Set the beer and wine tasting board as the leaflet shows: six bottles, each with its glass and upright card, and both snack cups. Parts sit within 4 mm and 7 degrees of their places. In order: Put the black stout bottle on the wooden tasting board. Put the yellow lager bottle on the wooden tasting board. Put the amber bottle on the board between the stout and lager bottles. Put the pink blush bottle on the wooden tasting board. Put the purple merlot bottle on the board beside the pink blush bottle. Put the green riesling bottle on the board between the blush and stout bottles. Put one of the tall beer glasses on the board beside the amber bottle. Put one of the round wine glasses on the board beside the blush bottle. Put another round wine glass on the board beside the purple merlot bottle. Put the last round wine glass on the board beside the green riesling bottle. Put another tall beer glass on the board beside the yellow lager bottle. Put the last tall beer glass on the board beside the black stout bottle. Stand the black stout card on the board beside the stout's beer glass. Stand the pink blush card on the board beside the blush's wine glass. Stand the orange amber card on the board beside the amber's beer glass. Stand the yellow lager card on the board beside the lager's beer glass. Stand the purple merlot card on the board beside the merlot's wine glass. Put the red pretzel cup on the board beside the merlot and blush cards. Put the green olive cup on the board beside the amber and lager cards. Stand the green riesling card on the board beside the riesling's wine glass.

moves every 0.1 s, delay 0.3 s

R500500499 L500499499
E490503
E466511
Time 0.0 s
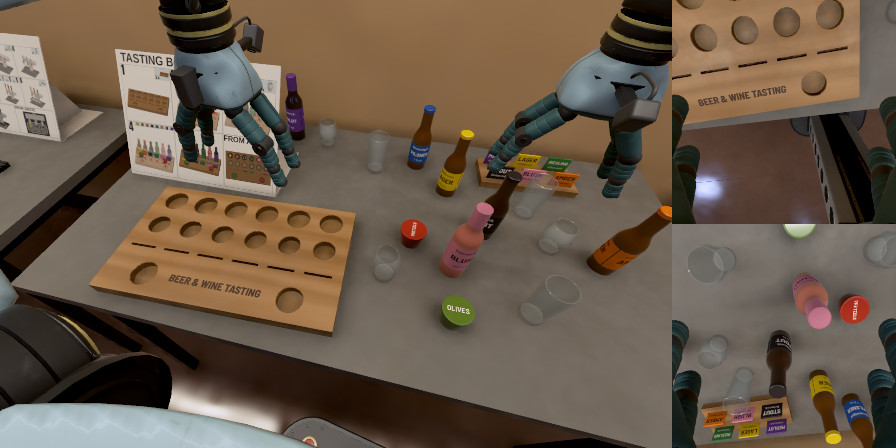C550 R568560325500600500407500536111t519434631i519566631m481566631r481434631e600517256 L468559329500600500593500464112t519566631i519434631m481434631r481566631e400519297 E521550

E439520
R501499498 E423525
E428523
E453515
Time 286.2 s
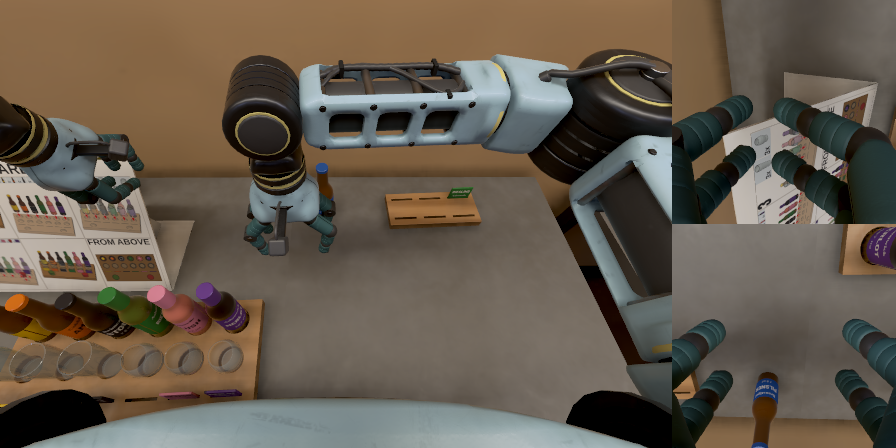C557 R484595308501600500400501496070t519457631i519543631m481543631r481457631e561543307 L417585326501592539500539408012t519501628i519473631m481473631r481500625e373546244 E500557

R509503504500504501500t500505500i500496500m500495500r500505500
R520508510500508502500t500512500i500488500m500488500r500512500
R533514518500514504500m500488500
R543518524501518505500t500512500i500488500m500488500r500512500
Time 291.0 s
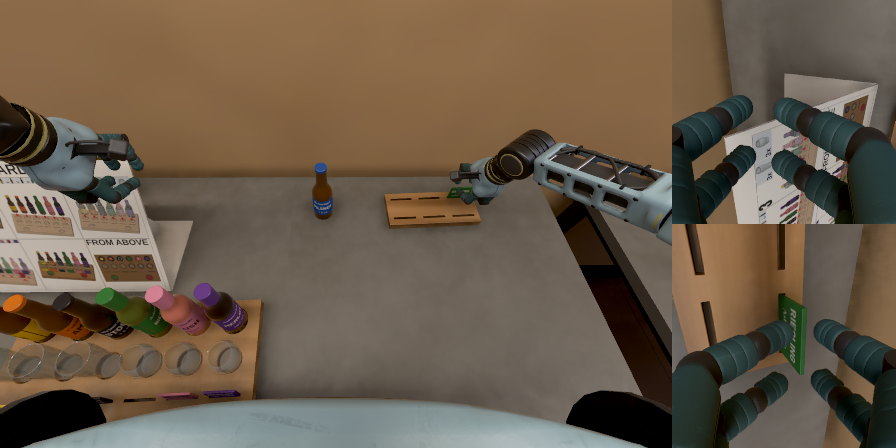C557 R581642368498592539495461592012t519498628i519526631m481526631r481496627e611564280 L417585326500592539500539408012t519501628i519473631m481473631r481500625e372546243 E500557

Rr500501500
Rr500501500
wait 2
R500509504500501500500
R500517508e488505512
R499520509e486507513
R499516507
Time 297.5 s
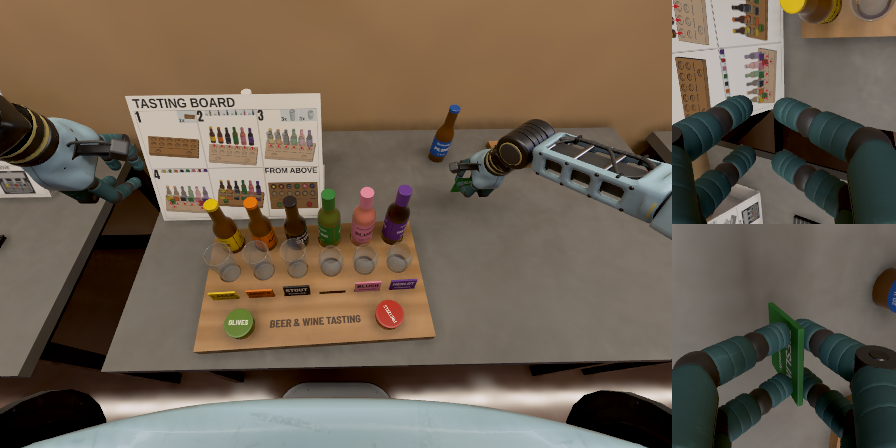C557 R581640371498592539496461592000t518497628i519511632m481512633r481498626e608563282 L417585326500592539500539408012t519501628i519473631m481473631r481500625e371546243 E500557

R484483462
R480482450500500502500
R475483441
R473485437500500502500
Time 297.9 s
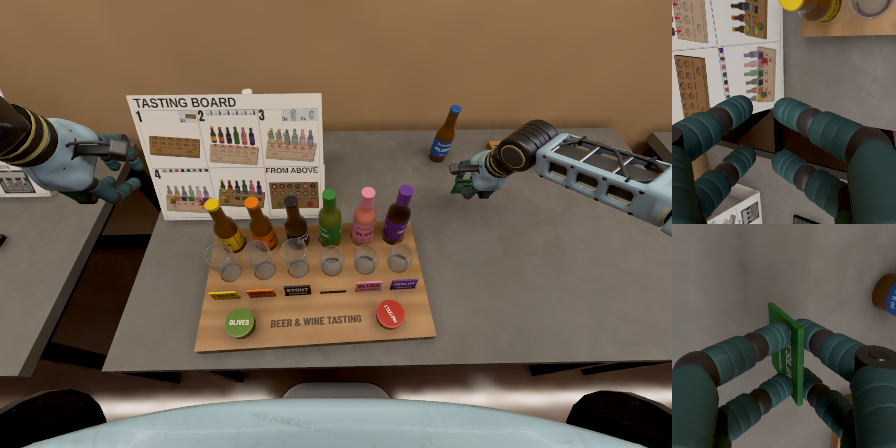C557 R580637369498592539495461592000t518497628i519511632m481512633r481498626e611562281 L417585326500592539500539408012t519501628i519473631m481473631r481500625e372545243 E500557

R471487436
R469488437499500502500
R463488441499499503500
R457487447e503496495
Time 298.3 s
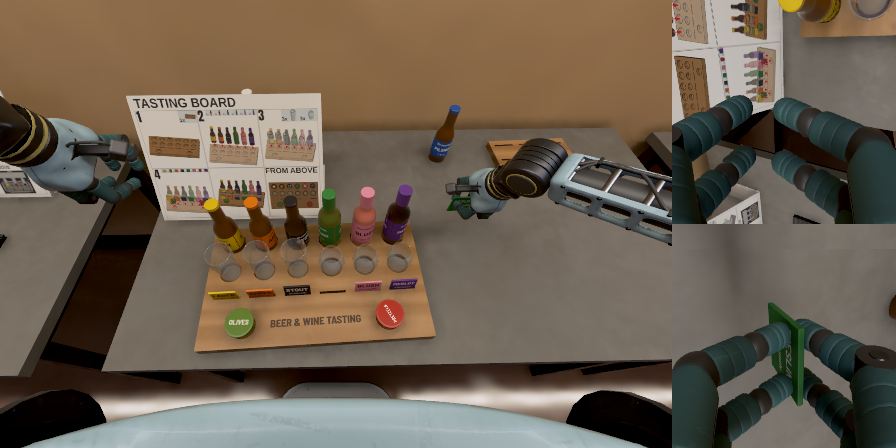C557 R571631348496592540496460591000t518497628i519511632m481512633r481499626e618559270 L417585326500592539500539408012t519501628i519473631m481473631r481500625e372546243 E500557

R448486457499499503500
R441486468
R435487476500500502500
R433488480500500502500
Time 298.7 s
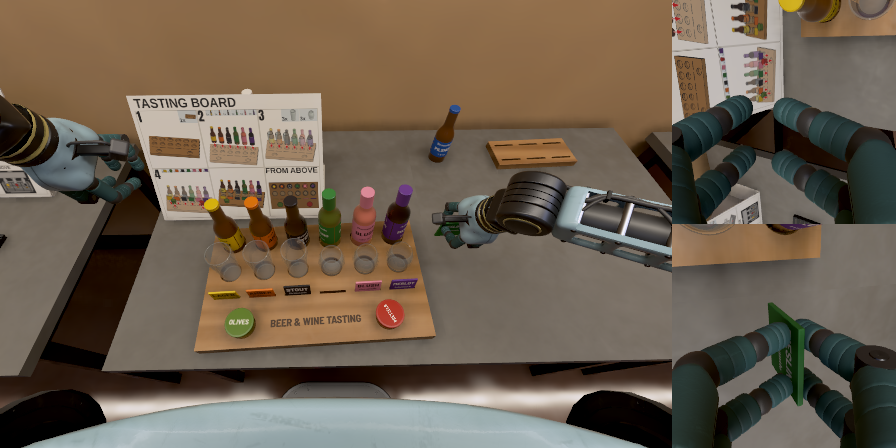C557 R558627330494591540497460591000t518497628i519511632m481512633r481499626e622558264 L417585326500592539500539408012t519501628i519473631m481473631r481500625e372546244 E500557

R433488480500500502500e461514550
R434489478500500503500e455514548
R435491474e450513546
R437496470500500503500
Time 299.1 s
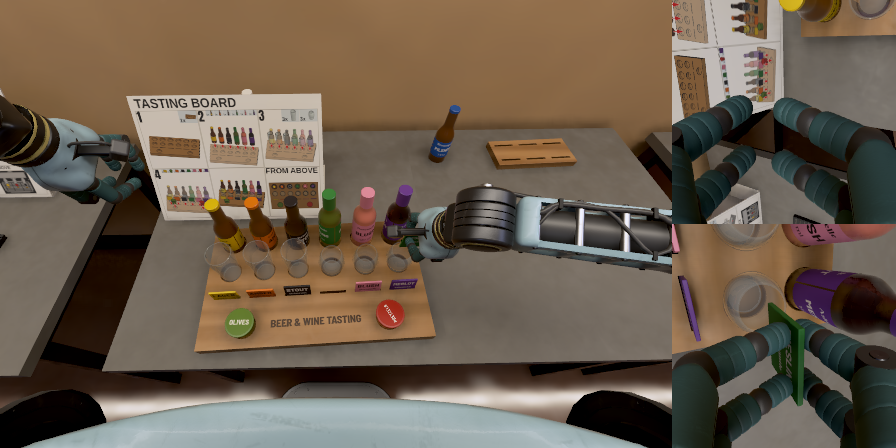C557 R537623321492591540498460592000t518497628i519511632m481512633r481499626e615561275 L417585326500592539500539408012t519501628i519473631m481473631r481500625e372546244 E500557

R441506468
R446519468500499503500
R456535474
R467546482e466528504
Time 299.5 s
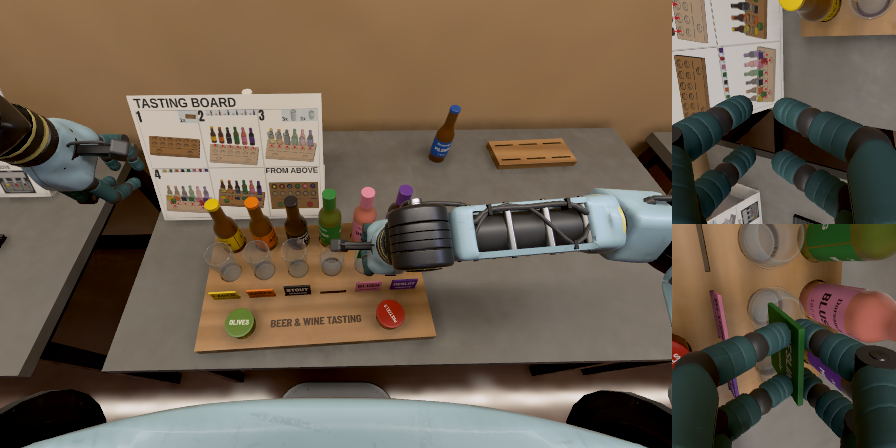C557 R517620314490591540499460592000t518497628i519511632m481512633r481499626e599566291 L417585326500592539500539408012t519501628i519473631m481473631r481500625e372546244 E500557

R481546490500500502500e480523498
R492539495e491517495
R499525498e499510495
hold
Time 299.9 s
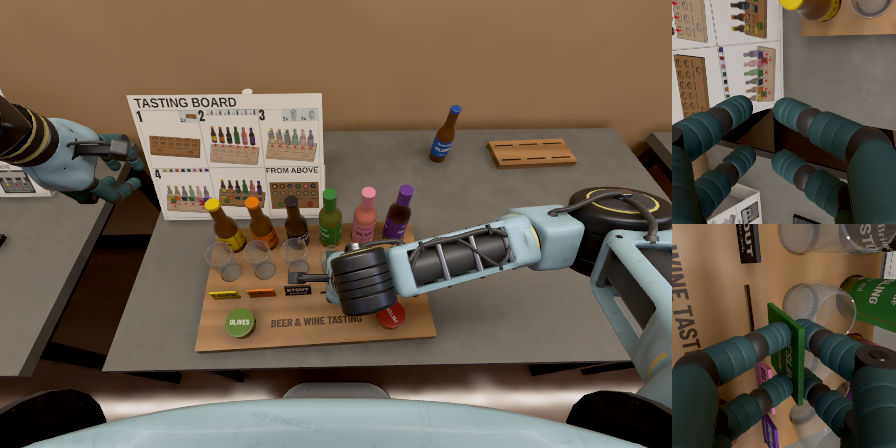C557 R500632305488591540499460592000t518497628i519511632m481512633r481499626e583575297 L417585326500592539500539408012t519501628i519473631m481473631r481500625e373546244 E500557

hold
hold
hold
hold
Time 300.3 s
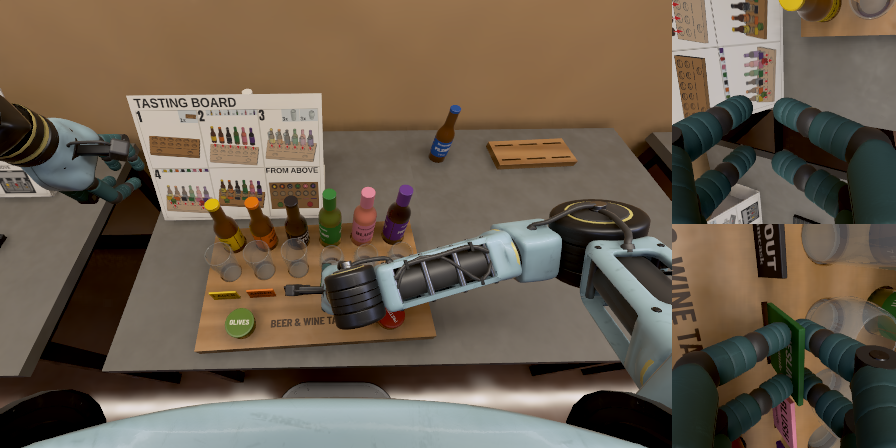C557 R498640304487591540500460592000t518497628i519511632m481512633r481499626e580580295 L417585326500592539500539408012t519501628i519473631m481473631r481500625e372546244 E500557

hold
R502499499
hold
R502500499
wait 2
R501501500
R500502500500501500500
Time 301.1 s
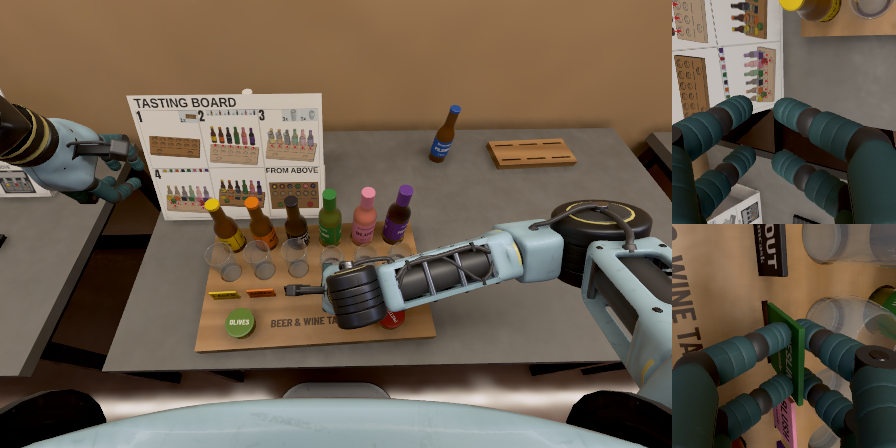C557 R499641305487591540499460592000t518497628i519511632m481512633r481499626e581580295 L417585326500592539500539408012t519501628i519473631m481473631r481500625e372546244 E500557

R500504500499501500500
R500506500
R501506500
R503505499
R504504499
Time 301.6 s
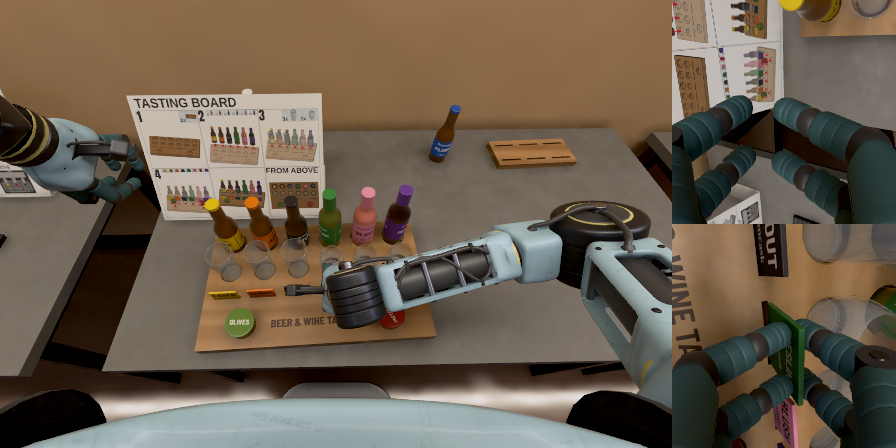C557 R499641305487591540500460592000t518497628i519511632m481512633r481499626e580580295 L417585326500592539500539408012t519501628i519473631m481473631r481500625e372546244 E500557

R502504499500500496500
R499504499501500492500
R497505499501500491500
R497505499501500492500
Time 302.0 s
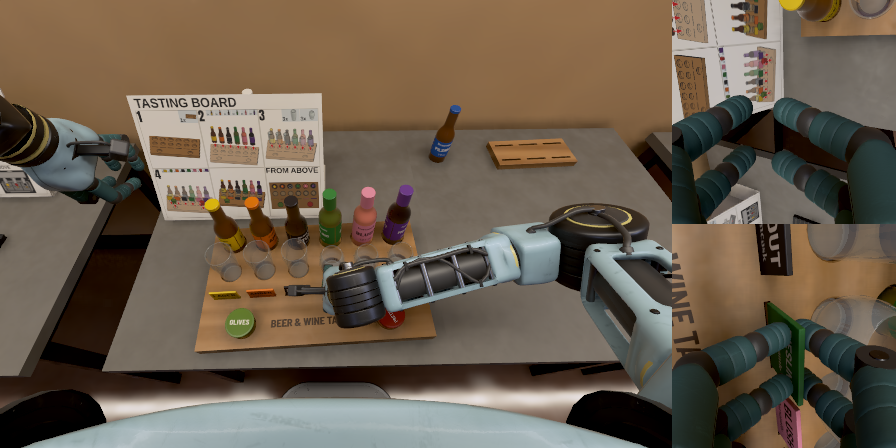C557 R499643305488591539500461592000t518497628i519511632m481512633r481499626e581581295 L417585326500592539500539408012t519501628i519473631m481473631r481500625e372546244 E500557

R498506499500500494500
R499506498500500497500
R501507499
hold
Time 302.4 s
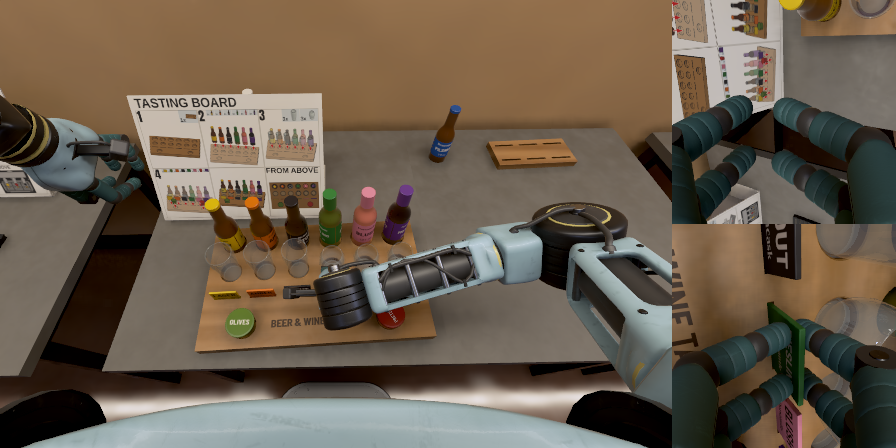C557 R499645305496592540497460592000t518497628i519511633m481512633r481499626e576582296 L417585326500592539500539408012t519501628i519473631m481473631r481500625e373546244 E500557

R501502499
hold
hold
Rt501502500i500509500m500509500r500503499
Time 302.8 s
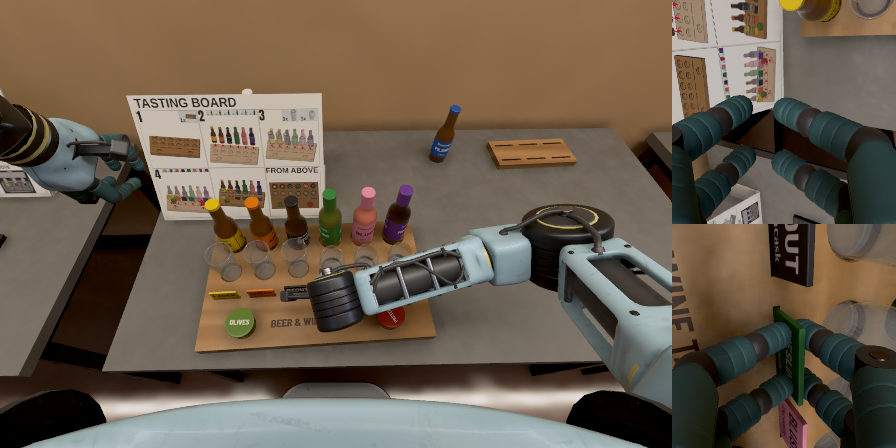C557 R498647305498592540496460592000t518497628i519511633m481512633r481499626e573583296 L417585326500592539500539408012t519501628i519473631m481473631r481500625e372546244 E500557

Rt501504500i500507499m500507499r500504499
Rt501504500i500507499m500507499r500505499
Rt501504500i500507498m500507498
Rt500502499i500507498m500509499
Rt499500499i500509500m500507501r500500499
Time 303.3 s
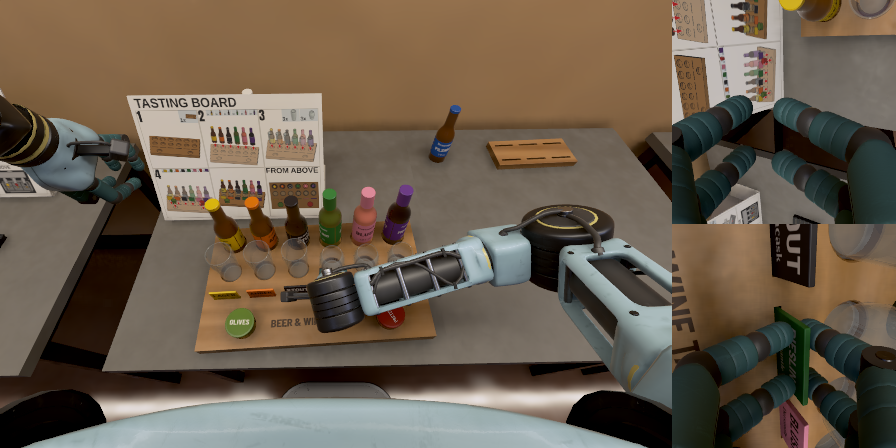C557 R498648305498592540496460592002t519499628i519517633m481518633r481501625e573583296 L417585326500592539500539408012t519501628i519473631m481473631r481500625e372546244 E500557

hold
hold
Ri500500501m500499500r500497500
Rt499500499m500498500r500497501
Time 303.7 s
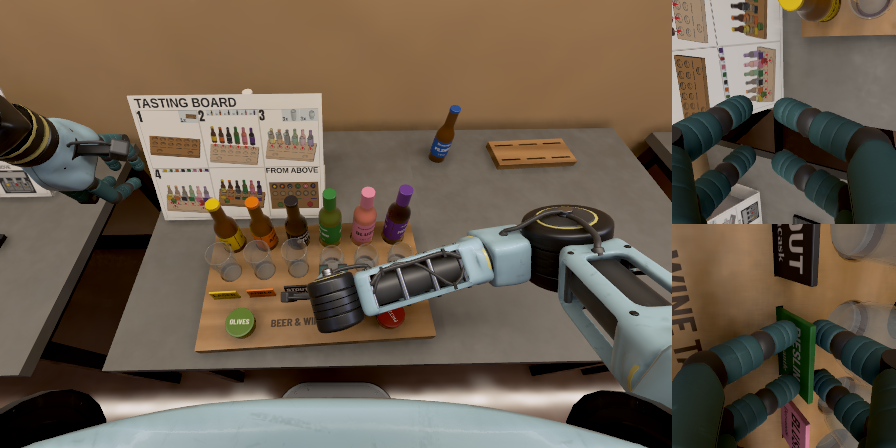C557 R498648305498592540496460592008t519500628i519524631m481526632r481502625e573583296 L417585326500592539500539408012t519501628i519473631m481473631r481500625e372546244 E500557

Ri500498501r500496501
Rt499500499r500499501
Rt500500499r500501500
hold
R501500498
R501499497
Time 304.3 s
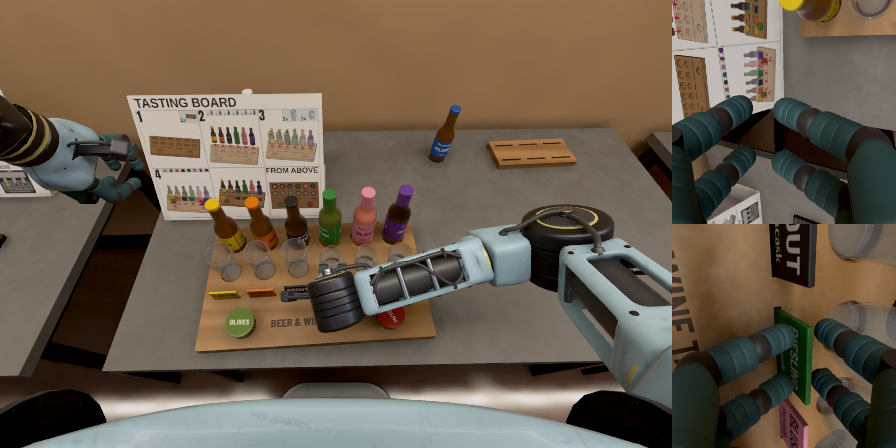C557 R498648305498592540496460592011t518499627i519527633m481526633r481498626e573583296 L417585326500592539500539408012t519501628i519473631m481473631r481500625e372546244 E500557

R501492496
R501481497e500491505
R506467499i500500499m500501499e505485507
R514455502i500501499e515479507
R525449508500501500500e526475504
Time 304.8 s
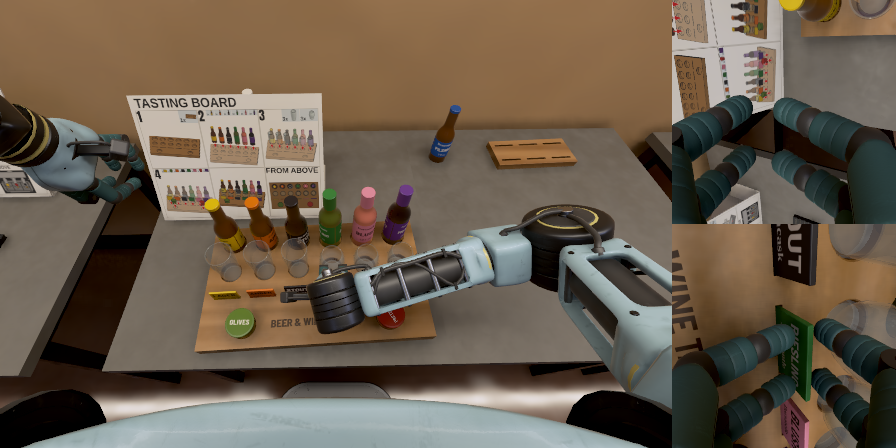C557 R498647304498592540496460592011t518499627i519526633m481526633r481500626e573583296 L417585326500592539500539408012t519501628i519473631m481473631r481500625e372546244 E500557

R535450514i500501499m500501499e536471500
R542454519
R546458524500501499500
R549462527
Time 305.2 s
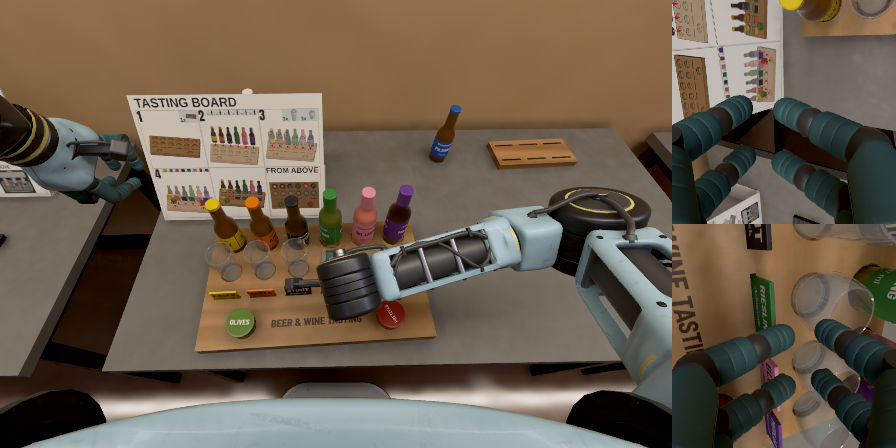C557 R502634305498592540496460592011t518499627i519527632m481526632r481500625e578577298 L417585326500592539500539408012t519501628i519473631m481473631r481500625e373546244 E500557

R551466529500502499500
R553469528
R555470527
R557471524e542475462
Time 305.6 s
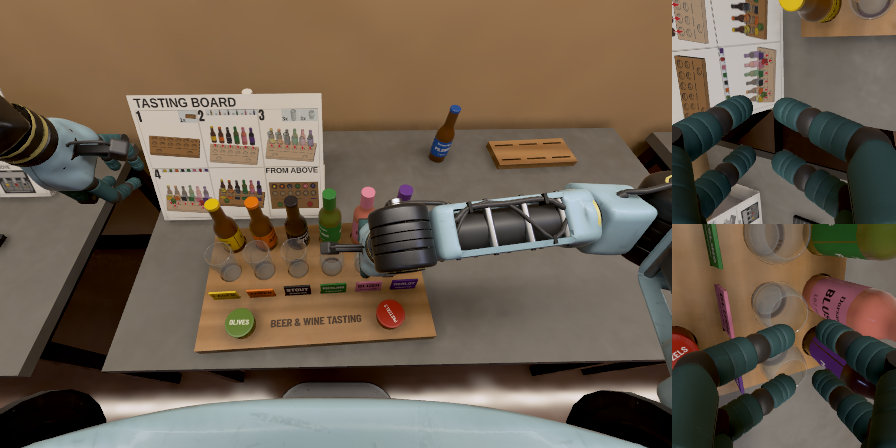C557 R516619313498592540497460592012t518499627i519527631m481527631r481500625e594567294 L417585326501592539500539408012t519501628i519473631m481473631r481500625e372546243 E500557

R558472520500501500500e539476458
R559472516
R560472512
R560472508500501499500
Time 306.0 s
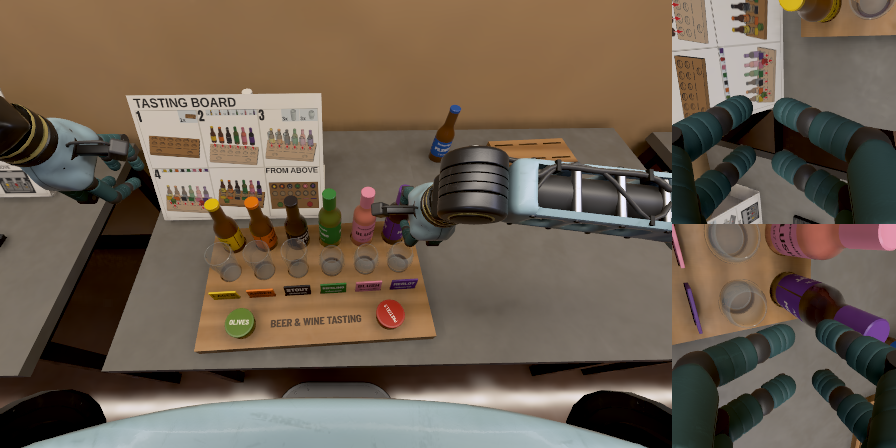C557 R537608323499592539498461592012t518499627i519527631m481527631r481500625e609558283 L417585326501592539500539408012t519501628i519473631m481473631r481500625e372546243 E500557

R561472505500502499500
R560471500
R558470494
R553471491
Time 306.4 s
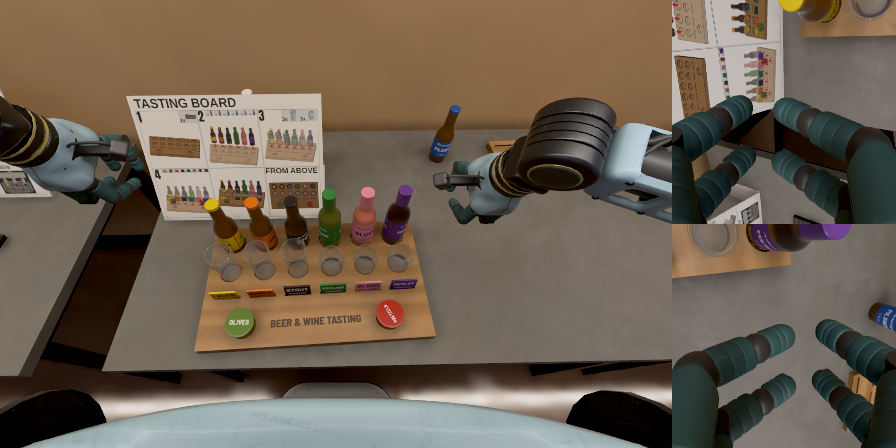C557 R556599328499592539499461592012t518499627i519527631m481527631r481500625e621552267 L417585326500592539500539408012t519501628i519473631m481473631r481500625e372546243 E500557

R545475492
R533482495500501500500
R518490498
hold
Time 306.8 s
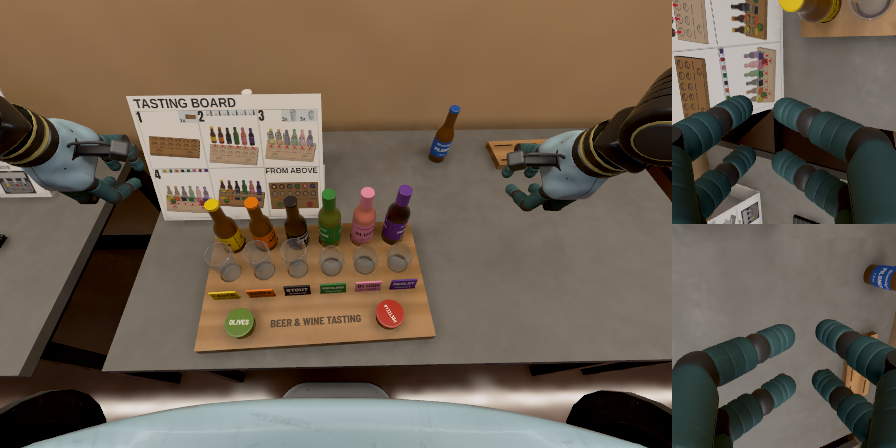C557 R576589326499592539500461592012t518499627i519527631m481527631r481500625e626548250 L417585326500592539500539408012t519501628i519473631m481473631r481500625e372546244 E500557

hold
R500499499
hold
hold
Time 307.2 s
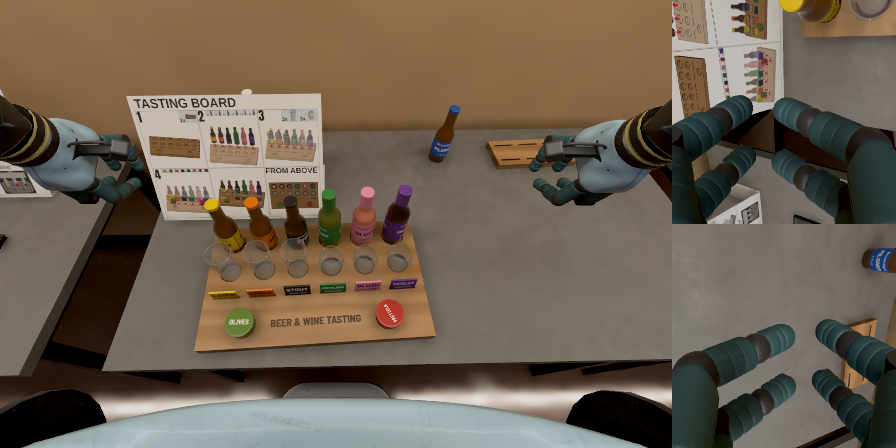C557 R582585326499592539500461592012t518499627i519527631m481527631r481500625e627547243 L417585326500592539500539408012t519501628i519473631m481473631r481500625e372546244 E500557

hold
hold
R499500499
hold
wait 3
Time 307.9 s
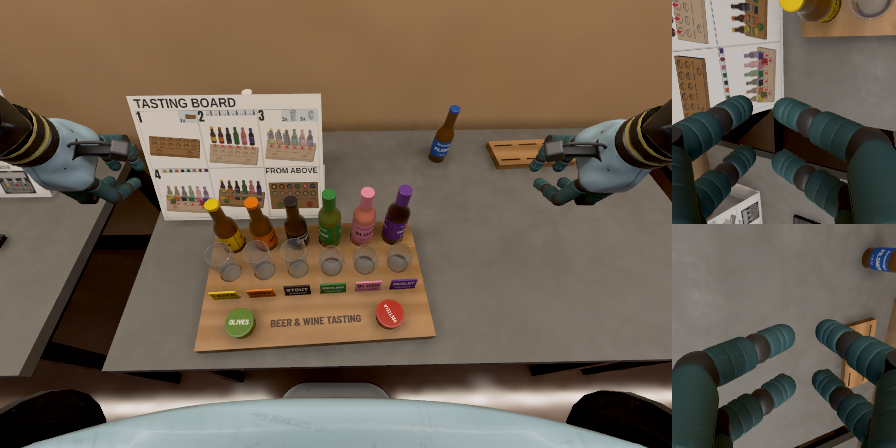C557 R582585326500592539501461592012t518499627i519527631m481527631r481500625e627547243 L417585326500592539500539408012t519501628i519473631m481473631r481500625e372546244 E500557

hold
hold
hold
hold
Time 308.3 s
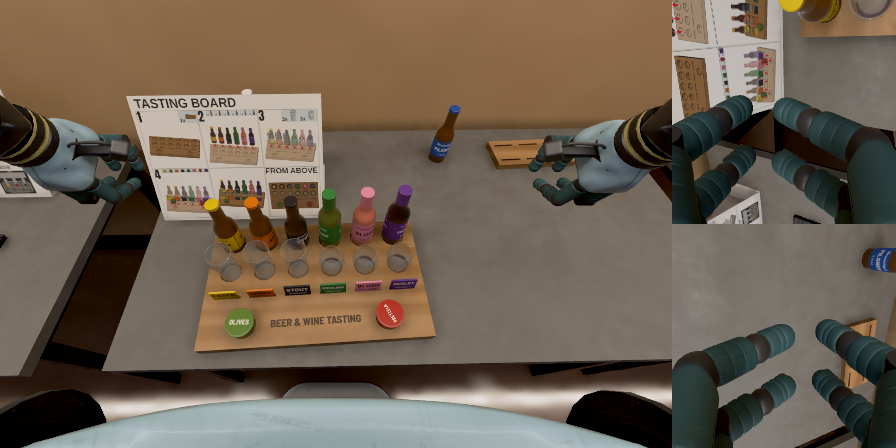C557 R582585326500592539501461592012t518499627i519527631m481527631r481500625e627547243 L417585326500592539500539408012t519501628i519473631m481473631r481500625e372546244 E500557

hold
hold
hold
hold
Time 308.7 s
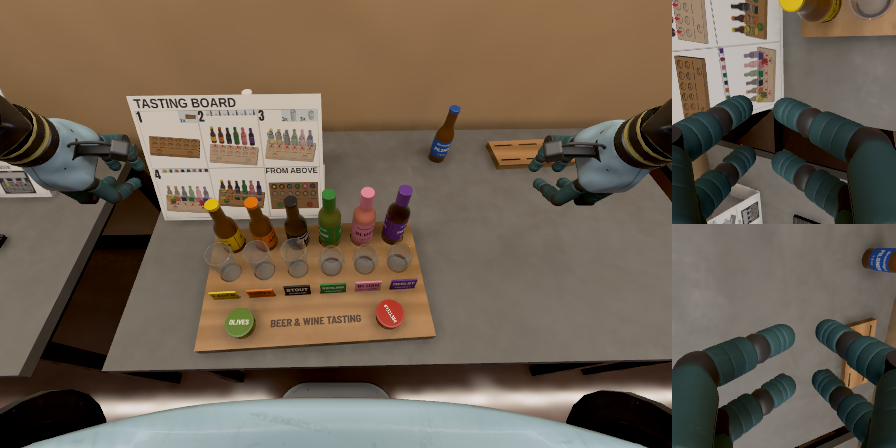C557 R582585326500592539501461592012t518499627i519527631m481527631r481500625e627547243 L417585326500592539500539408012t519501628i519473631m481473631r481500625e372546244 E500557

done
